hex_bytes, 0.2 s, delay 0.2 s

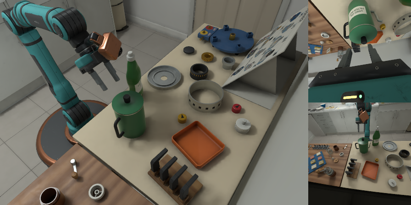R -178 522 568, 48 79 -39, 62 1 78, 48. Base. Camera 765, -3 74 67, 100 5 0

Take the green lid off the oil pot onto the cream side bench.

8008008008008008008F9800800800
